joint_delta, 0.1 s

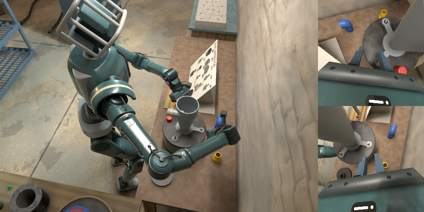R joints 68 75 -72 86 -60 78 -78, 456 -370 254, 7 58 -81, 99 -12 0, 21. L joints 43 5 -62 97 -142 71 7, 431 -145 180, 28 -57 -77, -90 -44 0, 44. Torso joints 417. Base. Camera 37 -843 1198, 19 59 -78, 95 -33 -1

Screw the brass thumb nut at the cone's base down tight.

L492487486513474507525501 B500500500
